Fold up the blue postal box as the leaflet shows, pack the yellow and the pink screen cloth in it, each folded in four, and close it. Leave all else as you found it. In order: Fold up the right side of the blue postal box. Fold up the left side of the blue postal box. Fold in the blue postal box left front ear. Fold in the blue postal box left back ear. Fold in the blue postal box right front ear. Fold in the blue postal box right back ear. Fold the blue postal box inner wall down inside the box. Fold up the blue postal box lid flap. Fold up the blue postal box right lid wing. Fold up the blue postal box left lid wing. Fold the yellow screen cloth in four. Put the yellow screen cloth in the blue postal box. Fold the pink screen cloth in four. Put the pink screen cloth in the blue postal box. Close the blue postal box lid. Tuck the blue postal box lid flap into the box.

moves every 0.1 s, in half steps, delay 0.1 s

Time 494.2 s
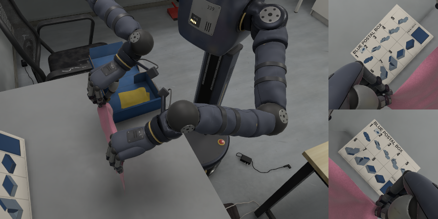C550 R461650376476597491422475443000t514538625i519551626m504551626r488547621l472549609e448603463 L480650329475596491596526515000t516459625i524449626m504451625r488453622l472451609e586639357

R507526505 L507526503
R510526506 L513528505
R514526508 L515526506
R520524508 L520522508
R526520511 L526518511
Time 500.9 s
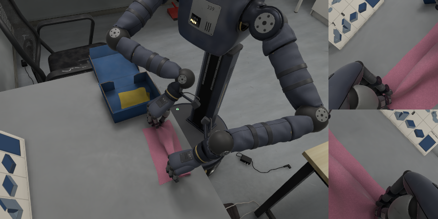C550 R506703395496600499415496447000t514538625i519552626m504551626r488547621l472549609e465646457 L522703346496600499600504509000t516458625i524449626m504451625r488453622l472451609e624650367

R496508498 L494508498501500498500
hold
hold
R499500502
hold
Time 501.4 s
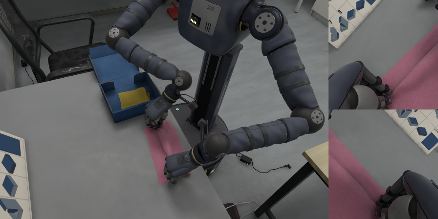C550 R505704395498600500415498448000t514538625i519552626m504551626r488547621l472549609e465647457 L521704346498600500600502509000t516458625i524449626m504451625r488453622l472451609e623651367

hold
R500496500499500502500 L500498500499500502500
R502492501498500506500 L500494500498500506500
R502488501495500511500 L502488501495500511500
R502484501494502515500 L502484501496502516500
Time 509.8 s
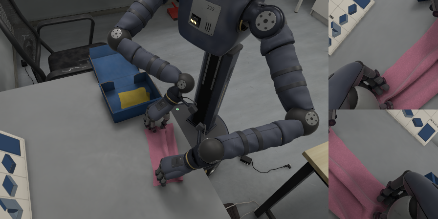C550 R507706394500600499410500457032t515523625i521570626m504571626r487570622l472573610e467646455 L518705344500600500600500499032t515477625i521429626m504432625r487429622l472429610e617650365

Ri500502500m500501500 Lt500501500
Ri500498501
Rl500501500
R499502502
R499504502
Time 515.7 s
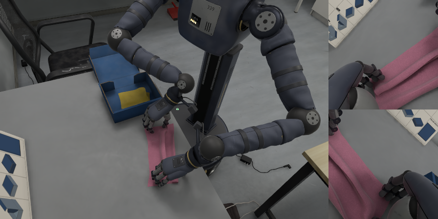C550 R507706394500600499409500457038t515521625i521573625m504573625r488573622l472576609e467646455 L518706344499600500600501509077t515498625i521408625m504403624r487409622l473410609e619651366

L497506497i500503500m499504501
L497506497t499499500m499504501
L497506497m499504501
L497506497m499504501
L497508497
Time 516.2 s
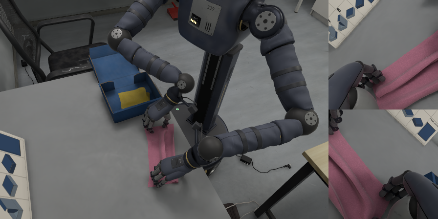C550 R507706394500600499409500458038t515520625i521573625m504573625r488573622l472576609e467646455 L517706344499600500600501509072t515497624i521411625m504408625r487409622l473410609e618651366

Li500499500m499503501
hold
Li500498500
L503508497
hold
Lm499500500
R498500499 L503506497
R500492500 L503502497
R500480500 L503496497
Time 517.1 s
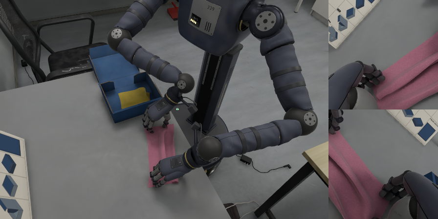C550 R507705394500600499409500457038t515520625i521573625m504573625r488573622l472576609e467646455 L517706343499600500600501509072t515497624i521410625m504410625r487409622l473410609e617651365

R500472500500498500500 L503486499
R497472501498494499500t501500500 L500478500500500500500
R496478500500486500500 L500478500
R496484500500484500500 L500482500501500503500m501499500
R497492501500490500500
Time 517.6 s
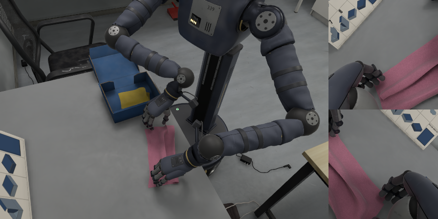C550 R506699394500600499413500451038t515520625i521573625m504573625r488573622l472576609e464642456 L517702343499600500600501509072t515497624i521410625m503410625r487409622l473410609e618650365

L499498502500500500500
hold
hold
R496496498500490500500t500499500i500501500m500501501r500501500l500501500 L498496506t500495500i500506500m500506500r500506500l500505500
R492492499500482500500 L495492513t500489500i500512500m500512500r500512500l500511500
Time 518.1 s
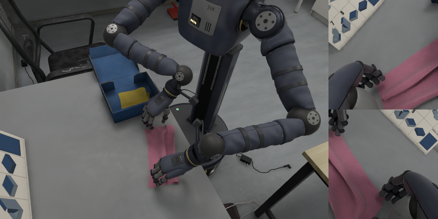C550 R506699395500600499415500448038t515520625i521573625m504573625r488573622l472576609e462641456 L517701343498600500600502509072t515497624i521410625m504410625r487409622l473410609e618650365

R489492500500480500500m500501500 L491492522500502500500t500489500i500512500m500512500r500512500
R489494500500478500500e478478511 L491494529t500490500i500505500m500505500r500505500l499506498
R490494498500478500500 L491496529t500497500i500504500m500504500r500504500
R490494498500478500500 L491498529t500497500m500503500
R492492499500478500500 L491500529m500502500
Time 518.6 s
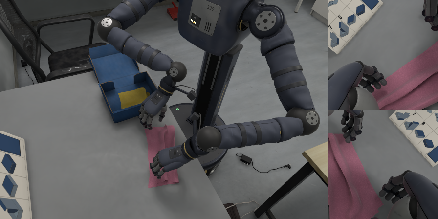C550 R503696394500600499429500430040t515519625i521574625m504574625r488574622l472577609e456637460 L514699351498600501600502508045t515484625i521424625m504424625r487423622l472423609e617650365

R492494499500480500500 L491502529t501491498i500505499m500503499
R492494499500480500500 L491504529t501497500i500502500m500501500
R492494499500478500500 L492506525t500501500i500499500
R492496499500478500500 L494508519
R492496499500480500500 L497512512
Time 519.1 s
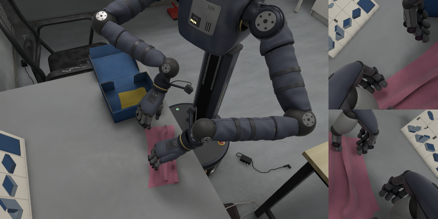C550 R501695394500600500443500418040t515519625i521574625m504574625r488574622l472577609e451633464 L512700357498600500600502509040t515480624i521425625m504425625r487424622l472423609e616653366

R492496499500480500500 L498516506
R492496499500484500500e487484510 L500520500
R496498498500488500500 L500516500
R498498499500492500500 L502510501
L500506500
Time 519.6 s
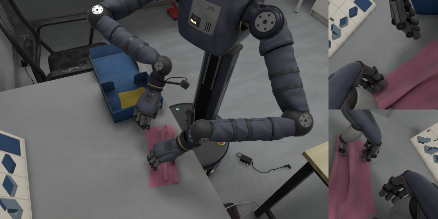C550 R499694393500600500457500410040t515519625i521574625m504574625r488574622l472577609e449630467 L512705358498600501600502508041t515481624i521425625m504425625r487424622l472423609e616654367

L500502500
R500500500
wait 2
L500502500
L500506500
L500508500
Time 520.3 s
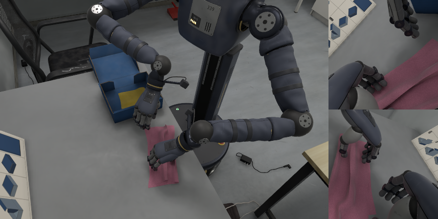C550 R499694393500600500457500410040t515519625i521574625m504574625r488574622l472577609e448630467 L512706358498600501600502508041t515481624i521425625m504425625r487424622l472423609e616655367

L500508500
L500510500m500499500
hold
L502512501
hold
L502510501
Lt500500501
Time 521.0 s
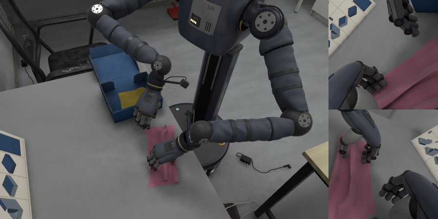C550 R499694393500600500457500410040t515519625i521574625m504574625r488574622l472577609e448630467 L512706358498600500600502509042t514481625i521425625m504425625r487424622l472423609e616655367

hold
Lt501500501m499499501
Lm499499500
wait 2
Lm501500500
Lt501508500i500494500m501494500r500494500l500494500
L503510499t501519499i500485500m500486500r500486500l500485499
L504510500t502525498i500484500m500484500r500484500l500484498
L506510500t502523498m500486500
L508510501t501517498m500490500
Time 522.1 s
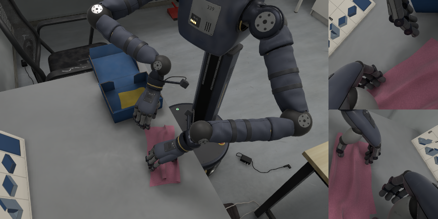C550 R499694393500600500457500410040t515519625i521574625m504574625r488574622l472577609e448630467 L512706358498600500600501508074t515499624i521409625m504411625r487409622l472406607e616655367

L506510500i500498500m500491500
L506510500t500505499
L506510500t500501500i500501500m500497501l500501500
Lt499490502i500504500m500502501r500506500l500506502
L506512500t499484503i500507501m500505501
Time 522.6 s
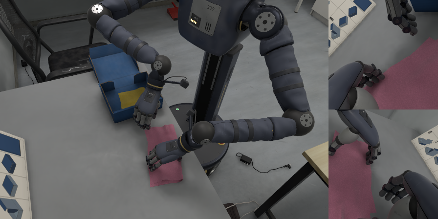C550 R499694393500600500457500410040t515519625i521574625m504574625r488574622l472577609e448630467 L513706358497600500600503508088t516509623i521407625m504405625r487407622l472406607e617655367

L506512500t500479503i500508501m500506501
L506514500t500483501r500502500
L506514500t500489501i500503500m500503500r500502500l501501500
L506514500t500494500r500503500l501502500
L506512502t500497500m500502500r500504500l500503500
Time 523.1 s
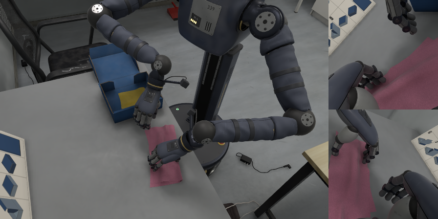C550 R499694393500600500457500410040t515519625i521574625m504574625r488574622l472577609e448630467 L514706358499600500600501509067t515495625i521415626m504411625r487413622l473412609e618654367

L504512502t500499500i500499500l500503500
Lt501500500m500502500r500502500
Lt501501500l500501500
Lr500501500
hold
Lt501501499
R498500499500498500500 L504508502
R499502497 L504498502r500501500l500501500
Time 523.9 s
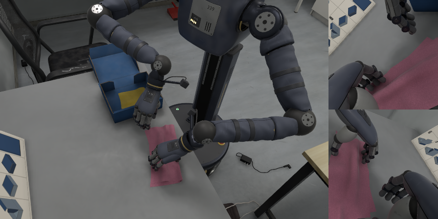C550 R499694393500600500457500410040t515519625i521574625m504574625r488574622l472577609e448630467 L514706358498600500600502508067t515495624i521414626m504412625r487418622l473416609e618654367

R499502497500498500500 L502486501501502498500i500501499m500502500r500502500l500502500
R501500498500496500500 L500472500500504500500t500499500
R499498497500494500500 L501470498500510500500t500504500i500492500m500493500r500488500l500488498
R500500496500492500500 L503476499500518500500
R499500493500492500500 L505480498500524500500
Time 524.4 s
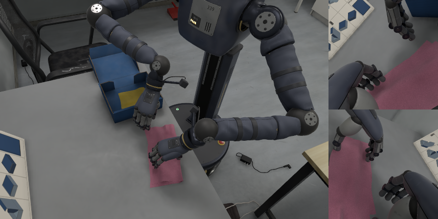C550 R499694392500600500462500408040t515519625i521574625m504574625r488574622l472577609e448630467 L515700358499600500600501500076t515498624i521408626m504408625r487409622l472406608e618651366

R499500493500492500500 L508484497500526500500i500499500
R500500496 L506488496500520500500
R500500500500498500500 L503494499502510501500
hold
L500500500500500500500
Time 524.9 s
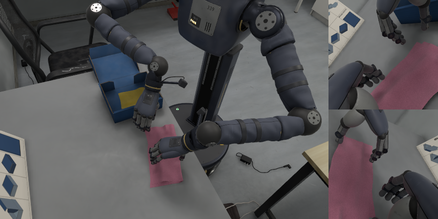C550 R499694391500600500465500406040t515519625i521574625m504574625r488574622l472577609e448629467 L516697358498600501599502486078t515500624i521407626m504406625r487407622l472405607e618649364

hold
R501500498500498500500 L502500501500504500500t500491500i500505499m500507500r500506500l500506502
R500500496500496500500 L505496498500514500500t500486500i500511499m500512500r500511500l500511502
R500500494498494499500 L508492497500522500500t500486500i500512500m500512500r500511500l500511502
R500500494500492500500 L508492497500526500500t500489500i500513500m500512500r500512500l500511500
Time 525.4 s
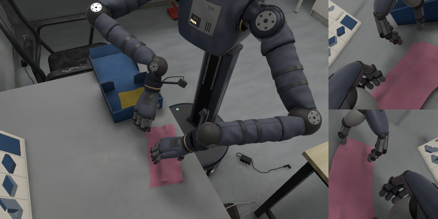C550 R499694390500600499468499405040t515519625i521574625m504574625r488574622l472577609e448629468 L517696357498600501597502476055t515487624i521417625m504417625r487417622l473416609e618648364

R500500494500492500500 L509496499500526500500t500497500i500503500m500501500r500506500l500505500
R500500494500492500500 L507498499500526500500t500501500i500501500m500501500r500502500l500500499
R499500493500492500500 L507498499500524500500t500502500m500501500r500502500l500502500
R499500493500492500500 L506498502501524498500t500493500i500505500m500504500
R500500494500492500500 L506498502501526498500t500499500i500501500m500501500
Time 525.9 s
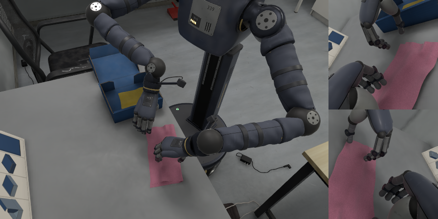C550 R499694388500600500476500403040t515519625i521574625m504574625r488574622l472577609e447628467 L519696357499600501589501454045t515483624i521423625m504423625r487424622l473422609e615648363

R501500492499492497500 L506498500503526499500t500497500i500502500m500501500
R501500492499494497500 L506498500503524499500t500489498i500506499m500504499
R501500492500494500500e499490497 L506500502501524498500t500499500i500501500m500501500
R502500490500492500500 L506500502501526498500m500501500
R502500490500492500500 L506500500501526498500i500498501
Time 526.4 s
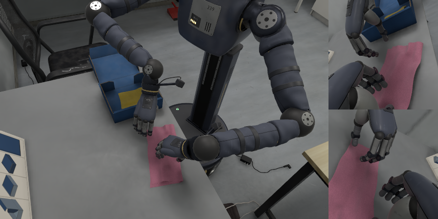C550 R499694386501600500483500401040t515519625i521574625m504574625r488574622l472577609e447627467 L521695357501600503573501431039t515479624i521426625m504425625r487425622l473423609e611648362

R501502492500492500500 L506500502501524498500
R501500492498492499500 L506500502502524501500
R504500491499492497500 L506498502502526501500
R502500490501492498500 L506498502501526498500
R501500492500492500500 L504500502500524500500
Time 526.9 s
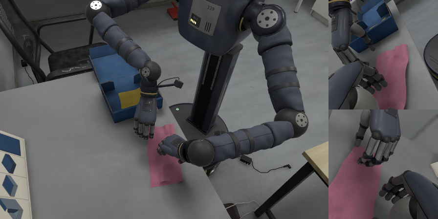C550 R500695383502600500490500400040t515519625i521574625m504574625r488574622l472577609e448626466 L522695358502600503556502417040t515480624i521426626m504426625r487425622l473423609e605648361

R501502492500494500500 L504500502498524504500
R501502492499494497500 L505502504498524506500
R501500492499492497500 L505502504498524506500
R501500492499492497500 L503502503498524506500
R502502490501492498500 L503502503498524506500
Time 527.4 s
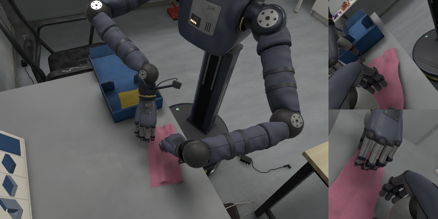C550 R500695381503600499497499400040t515519625i521574625m504574625r488574622l472577609e448626465 L523696359497600502535503406040t515480624i521426626m504426625r487425622l473423609e602649361

R502502490501492498500 L503502503498526504500
R504502491498494499500 L502502505498526506500
R501502492498494499500 L502502505498522506500
R503502493501494498500 L502502505498520504500
R503502493501494498500 L501502503498518504500
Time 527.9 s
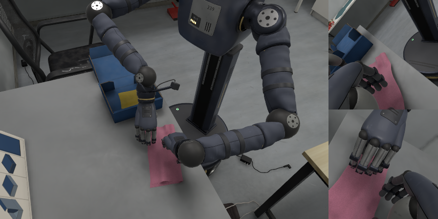C550 R501696378505600500504500400040t515519625i521574625m504574625r488574622l472577609e449626464 L524696360493600501513502401040t515480624i521426626m504426625r487425622l473423609e600649361

L501502503498514504500e497494497
R501500498498498499500 L501500503499508502500
hold
R500500500 L500500500
hold
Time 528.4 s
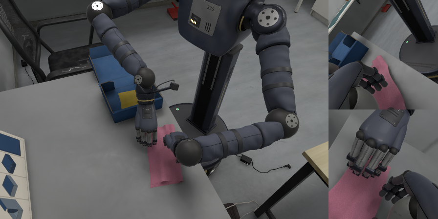C550 R501696378505600499506499400040t515519625i521574625m504574625r488574622l472577609e449626464 L524697360491600501506501400040t515480624i521426626m504426625r487425622l473423609e599648360

hold
R502500496 L500500504
R501500492 L499500508
R503502486500498500500 L500502511
R503502482 L498504514
R504504480 L498506516500498500500
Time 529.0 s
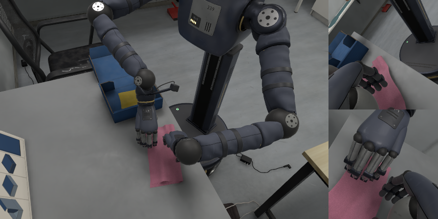C550 R502696375505600499507499400040t515519625i521574625m504574625r488574622l472577609e451626462 L524697362491600501506501400040t515480624i521426626m504426625r487425622l473423609e599649361

R503506477e514494482 L498506516
R503508477e517498479 L500508517
R504510480500498500500 L500510517500498500500
R503512482 L498512514
R502512484 L497512512
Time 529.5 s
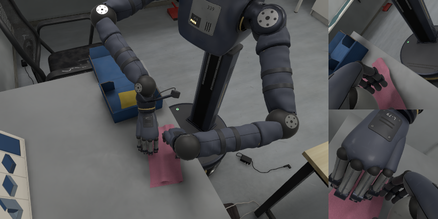C550 R503699369505600500508499400040t515519625i521574625m504574625r488574622l472577609e455626457 L523700367492600501508501400040t515480624i521426626m504426625r487425622l473423609e600650362

R502516486 L497514512
R503518486 L499516508
R501518492 L500516504
R499518497 L501514503
R500514500 L499510502
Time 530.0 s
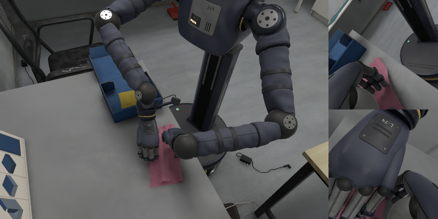C550 R503703366505600500508499400040t515519625i521574625m504574625r488574622l472577609e458630455 L523704368492600501508501400040t515480624i521426626m504426625r487425622l473423609e600652363

R500510500 L499506502
L500504500
hold
hold
hold
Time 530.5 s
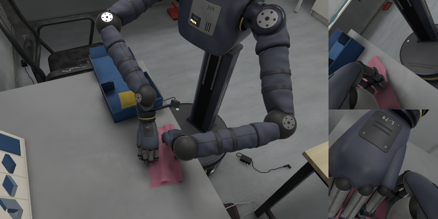C550 R503705366505600499508499400040t515519625i521574625m504574625r488574622l472577609e458631455 L523705369491600501508501400040t515480624i521426626m504426625r487425622l473423609e600653363

R500500500
R500504500 L500504500
R502508501 L500506500
R502508501 L499506502
R500508500 L497506501
R499510502 L498506499
Rt500501500 L501508498
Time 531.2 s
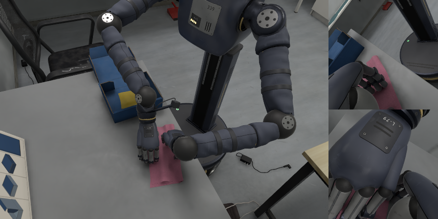C550 R503706366505600499508499400040t515519624i521574625m504574625r488574622l472577609e459632455 L523706369491600501508502400039t515480624i521427625m504426625r487425622l473423609e600653363

hold
R500512500
Li501499500
Rt501500500m500500501 Li501498500
R498510499
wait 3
Rt501505500i500495500m500495500r500495500l500495500 Lt500496500i500504500m500504500r500506500l500505500
hold
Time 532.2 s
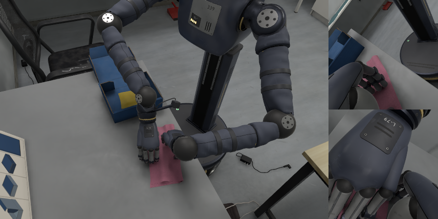C550 R503706366505600499508499400039t514519624i521573626m504573625r488573622l472576609e459632455 L523706369491600501508501400039t515480624i521426625m504427625r487426622l473425609e600653363

Ri500495500m500495500r500495500l500495500 L501508498i500504500m500504500r500506500l500505500
Rt500504500i500494500m500495500r500495500l500495500 Lt500496500i500504500m500504500r500506500l500505500
Rt500504500m500495500r500495500l500495500 Li500504500m500504500r500506500l500505500
Rt500505500i500494500m500496500r500495500l500495500 Lt500496500i500504500m500504500r500506500l500505500
Rt500505500i500494500m500496500r500495500l500495500 Lt500496500i500504500m500504500r500506500l500505500
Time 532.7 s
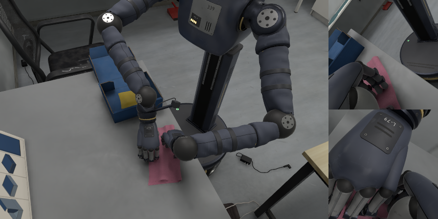C550 R503706366505600499508499400025t514523624i521563626m504564625r488564622l472566609e459632455 L523706369491600501508501400028t515476624i521432625m504434625r487438622l472434609e600653363

Rt501505500i500494500m500496500r500495500l500495500 Lt500495500i500504500m500504500r500506500l500505500
Rt501506500i500494500m500496500r500495500l500495500 Lt500495500i500504500m500504500r500506500l500505500
Rt500507500i500494500m500495501r500495500l500495500 Lt500494500i500504500m500504500r500506499l500505500
Ri500493499m500496500r500495500l500495500 Lt500494500i500504500m500504500r500506499l500505500
Rt500502499i500492499m500495500r500495500l501495500 Lt500494500i500505500m500505500r500506500l500505500
